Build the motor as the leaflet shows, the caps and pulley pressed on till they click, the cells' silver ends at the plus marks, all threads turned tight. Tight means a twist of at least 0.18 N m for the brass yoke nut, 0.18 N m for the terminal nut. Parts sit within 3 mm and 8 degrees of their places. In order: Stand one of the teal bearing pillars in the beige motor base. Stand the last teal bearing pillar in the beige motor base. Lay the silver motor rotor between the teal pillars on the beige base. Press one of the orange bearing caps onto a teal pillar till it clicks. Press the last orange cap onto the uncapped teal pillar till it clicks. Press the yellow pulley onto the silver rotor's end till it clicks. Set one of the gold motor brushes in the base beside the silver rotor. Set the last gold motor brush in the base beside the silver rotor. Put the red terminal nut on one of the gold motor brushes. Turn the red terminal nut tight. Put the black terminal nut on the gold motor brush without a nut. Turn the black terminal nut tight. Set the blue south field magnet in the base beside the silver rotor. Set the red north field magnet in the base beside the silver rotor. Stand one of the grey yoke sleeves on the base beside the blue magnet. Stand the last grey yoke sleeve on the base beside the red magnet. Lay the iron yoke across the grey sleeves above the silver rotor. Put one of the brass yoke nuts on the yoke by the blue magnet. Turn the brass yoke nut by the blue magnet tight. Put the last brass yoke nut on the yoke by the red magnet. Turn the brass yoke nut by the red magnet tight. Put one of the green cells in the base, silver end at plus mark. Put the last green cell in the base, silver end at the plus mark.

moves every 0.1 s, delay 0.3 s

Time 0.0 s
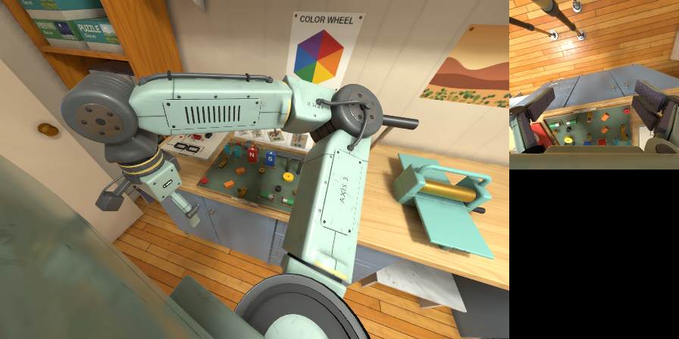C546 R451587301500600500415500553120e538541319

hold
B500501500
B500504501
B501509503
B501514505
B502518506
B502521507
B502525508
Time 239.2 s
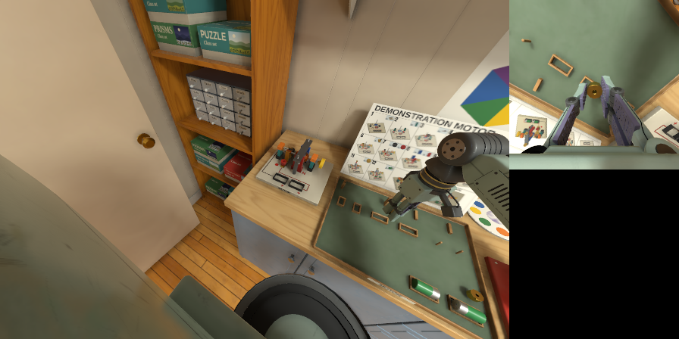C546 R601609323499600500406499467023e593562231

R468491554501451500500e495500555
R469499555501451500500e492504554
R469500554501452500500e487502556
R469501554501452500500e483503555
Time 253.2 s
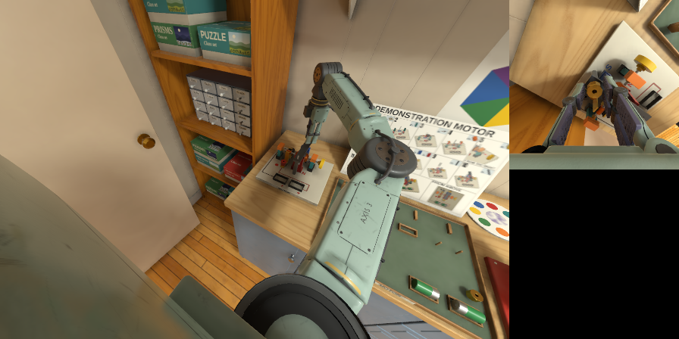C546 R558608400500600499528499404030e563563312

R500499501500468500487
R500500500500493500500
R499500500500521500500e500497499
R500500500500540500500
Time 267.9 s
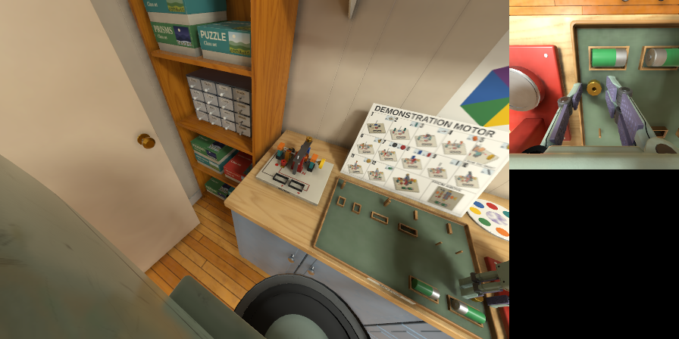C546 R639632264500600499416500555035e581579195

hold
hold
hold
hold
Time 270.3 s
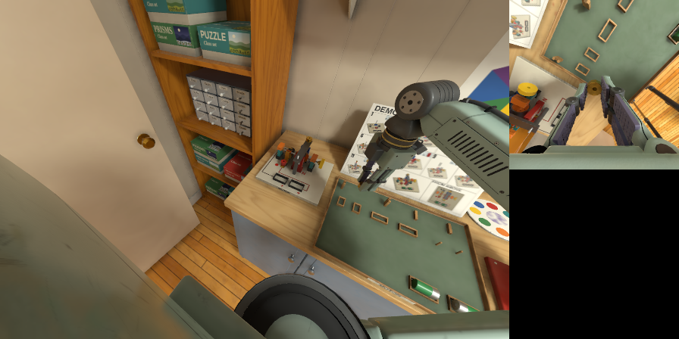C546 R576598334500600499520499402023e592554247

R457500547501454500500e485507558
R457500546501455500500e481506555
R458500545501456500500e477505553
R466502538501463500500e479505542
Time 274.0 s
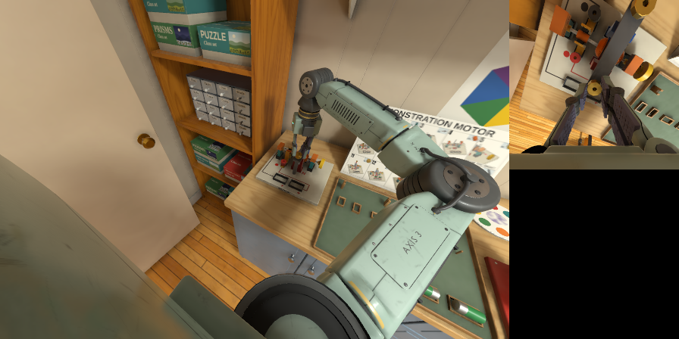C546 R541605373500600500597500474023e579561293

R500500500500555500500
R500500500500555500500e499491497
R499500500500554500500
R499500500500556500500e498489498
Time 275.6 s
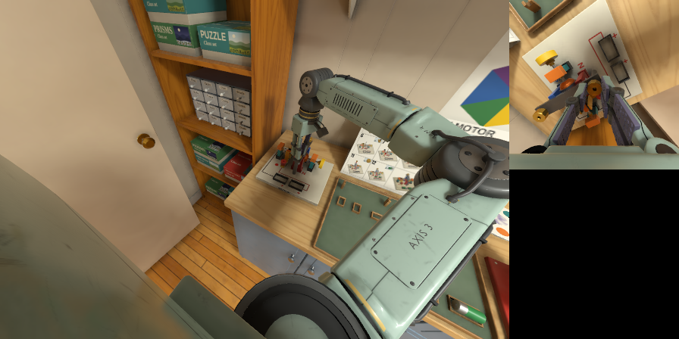C546 R541605373500600499407500464023e577548290

R499499501500554500500e501501499
R499499501501555500500
R499499501501555500500
R499499501500555500500e500502501
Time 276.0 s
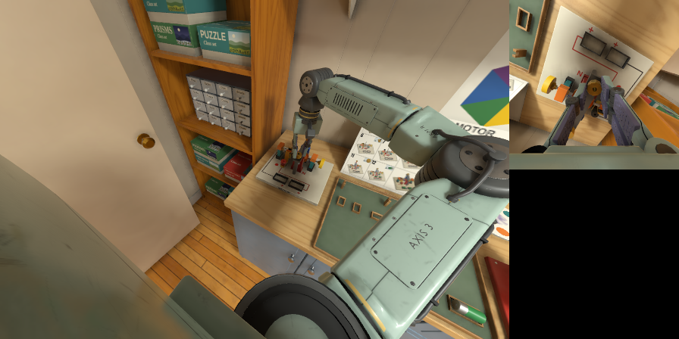C546 R541605373500600499404500530023e577549290

R499499501500556500500
R499499501500555500500
R499499501500553500500e501504501
R499499501500546500500
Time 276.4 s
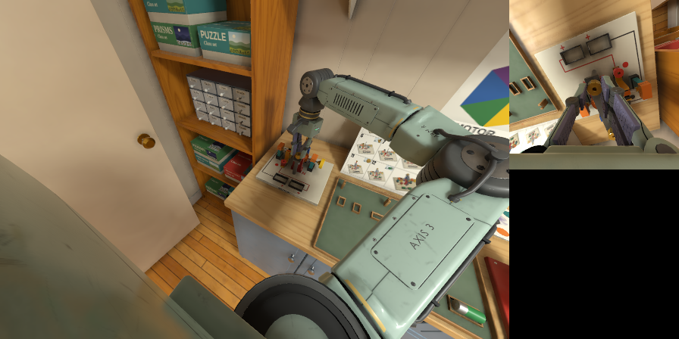C546 R541605372499600500467500594023e577548290

R500500501500536500510
R500503501500520500507
R500507501500505500500
R500506500500487500500
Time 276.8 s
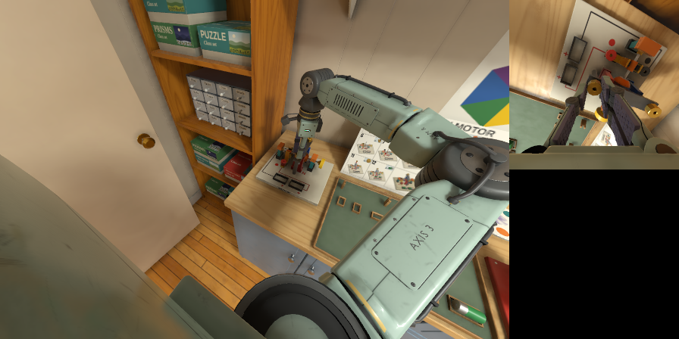C546 R541605373499600500528500596024e577548290

R500502500500472500500
R500500500500459500500e502507501
R500500500500450500500
R500500500500445500500e502510502
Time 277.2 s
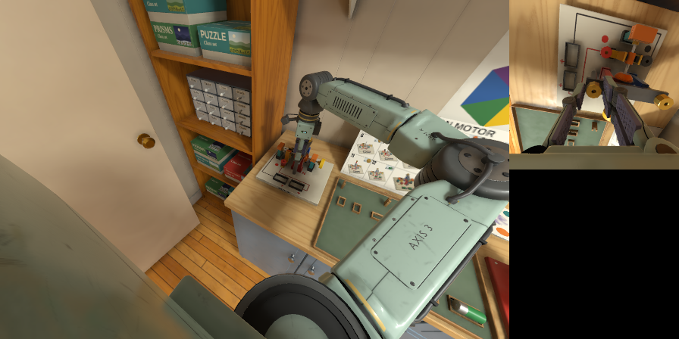C546 R541607373499600500526500597030e578551290

R500501500500445500500
R500500500500445500500e501509503
R500500500500445500500
R500500500500445500500e501508502
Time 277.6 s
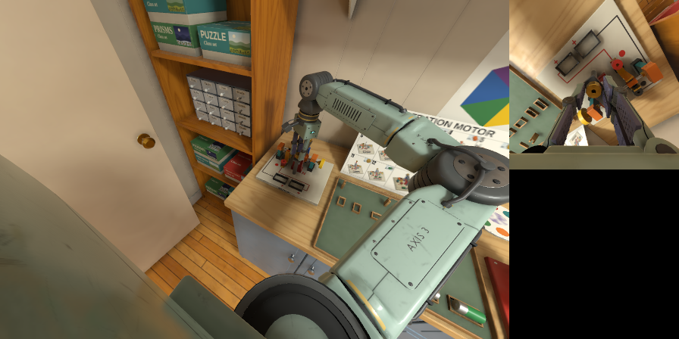C546 R541607373499600500444500583030e579555291

R500500500500445500500
R500500500500444500500e501507501
R500500500500445500500
R500500500500446500500e501506500
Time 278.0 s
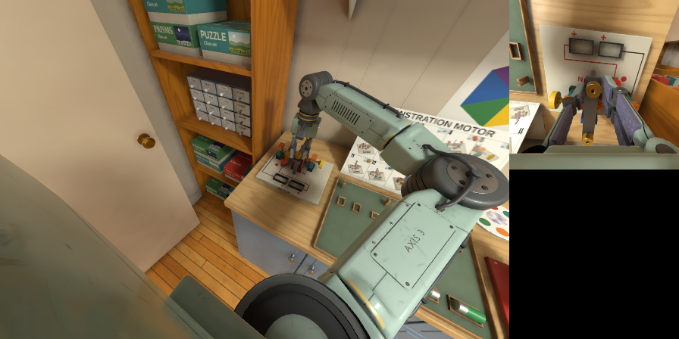C546 R541607373500600499401500514030e579560292

R500500500500445500500
R500500500501446500500e501507501
R500500500500444500500
R500500500500445500500e500504501
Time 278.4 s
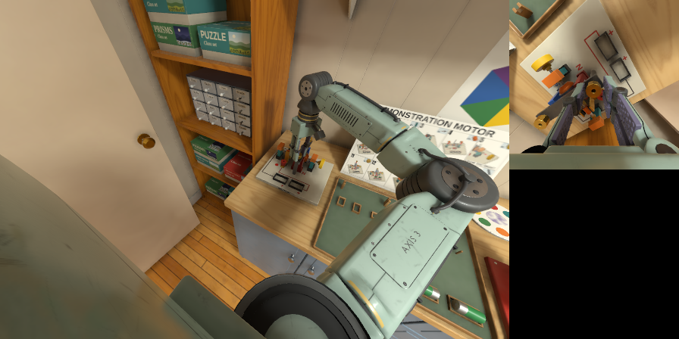C546 R541607373500600499416499445030e579562293

R500500500500445500500e500494498
R500500500500445499500e500490497
R500500500500444500500
R500501500500444500500e501505500
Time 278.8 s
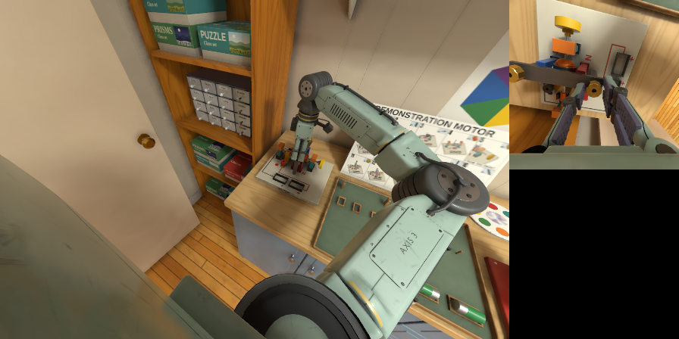C546 R541607373500600500494500400030e579563293

R500501500500445500500
R500499500500444500500e501504499
R500499500500445500500
R500500500500454500500
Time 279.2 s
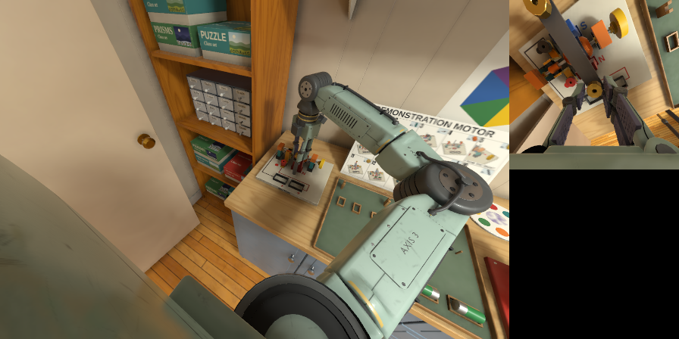C546 R541608373501600500562500421030e580564293

R500501500500467500487e500500500
R500500500500494500500e500483495
R500499500500521500500
R500499500500540500500e499489498
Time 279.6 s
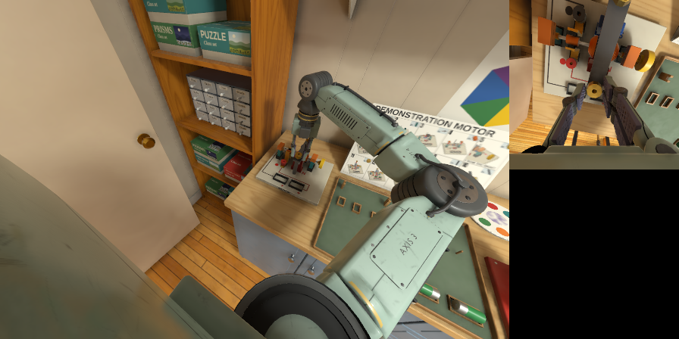C546 R541607373500600500599500488029e580566293

R500499500500551500500
R500499500500554500491e499490498
R500499500500555500500
R500499500500555500500e498489498
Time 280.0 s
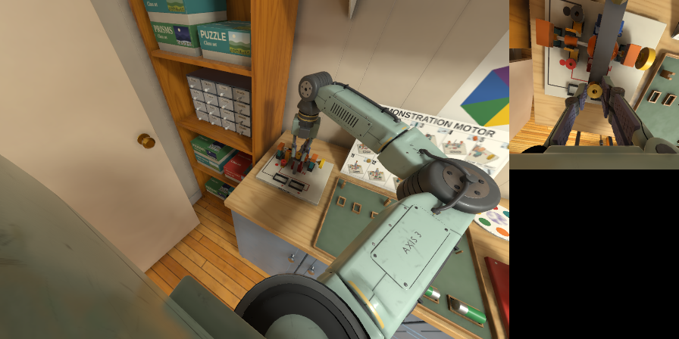C546 R541607373500600500586500449024e579560292

R500499500500555500500
R500499500500555500500e498490498
R499499500500556500500
R499499500500556500500
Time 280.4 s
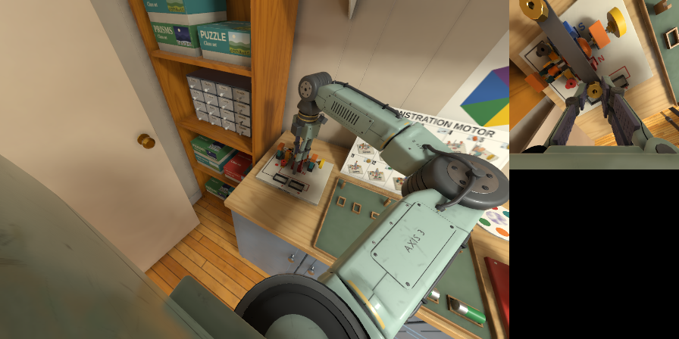C546 R541607373500600500521500402023e579556291

R499499500500555500500
R499499500500555500500
R499499500500554500500e498491498
R499499500500556500500e496486498
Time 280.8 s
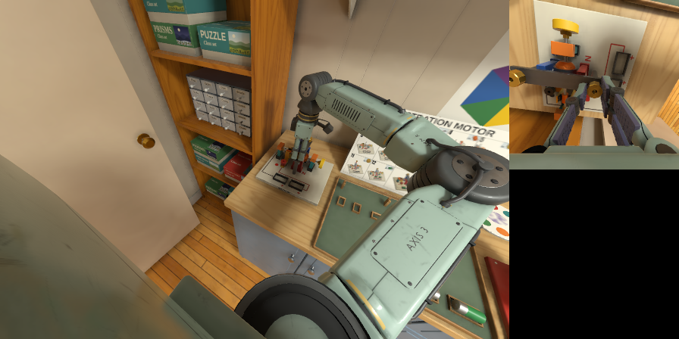C546 R541607373500600500441500419023e578553291

R499499500500555500500
R499499500500555500500
R498499500500555500500
R498499501500555500500e501504502
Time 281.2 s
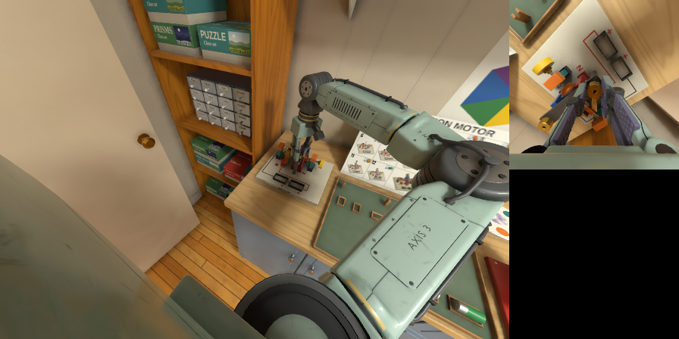C546 R541607373500600499401500488023e577549290

R499499501500555500500
R499499501500555500500
R499499501500556500500e500502501
R499499501500556500500
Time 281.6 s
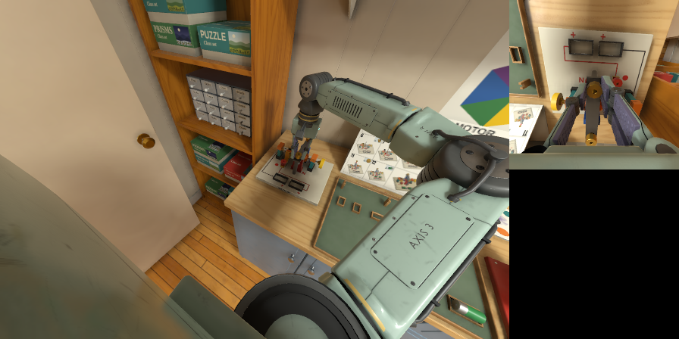C546 R541608373500600500424500565023e577549290

R499499501500553500500e500501500
R499499501500545500500e501505501
R499499501500535500500
R499499501500520500500
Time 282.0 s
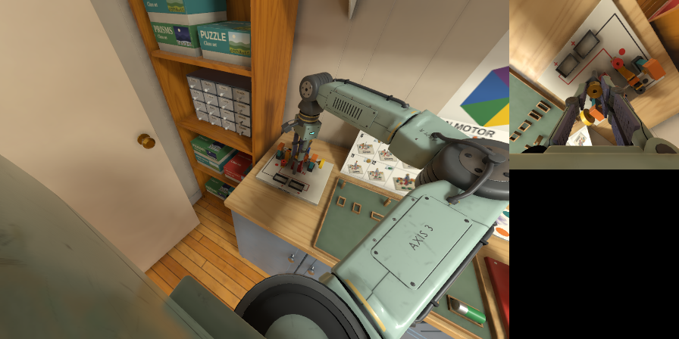C546 R541608372499600500507500600023e577549290

hold
hold
hold
R500499501500486500510
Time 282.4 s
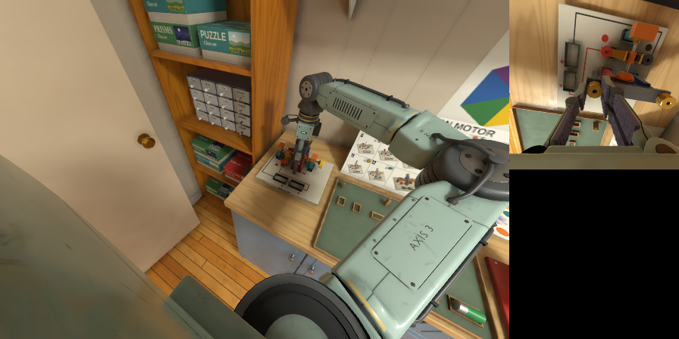C546 R541608372500600500540500592023e578550290

R500499501500471500507
R500499501500457500500e501508503
R500500500500448500500
R500500500500446500500e502511503
